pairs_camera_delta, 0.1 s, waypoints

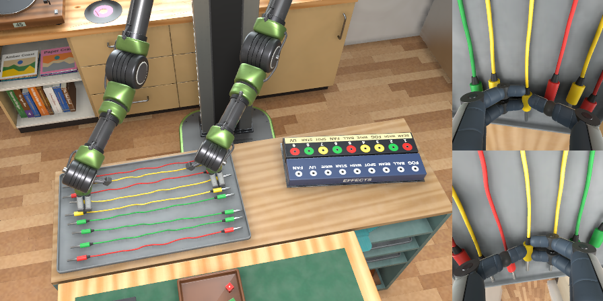R -453 169 1441, -16 67 73, 21 74 -64, 4, tips 0 -10 125, 12 11 130, -12 11 129. L -29 96 1495, 13 60 79, -21 -76 62, 3, tips 0 9 125, 12 -11 130, -12 -12 130. Base. Camera 1269, 0 -59 -81

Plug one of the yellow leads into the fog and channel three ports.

R: position x=+2 y=-1 z=+2 rotation rx=+1.0 ry=+0.1 rz=-0.3 grip=-4 thumb thumb_x=+0 thumb_y=+16 thumb_z=-11 index index_x=+0 index_y=-15 index_z=-10 middle middle_x=+0 middle_y=-14 middle_z=-9 | L: position x=+0 y=-1 z=-2 rotation rx=-2.2 ry=+0.5 rz=-0.3 grip=-3 thumb thumb_x=+0 thumb_y=-17 thumb_z=-12 index index_x=+0 index_y=+17 index_z=-10 middle middle_x=+0 middle_y=+17 middle_z=-10 | base forward=+0 left=+0 turn_left=+0.0
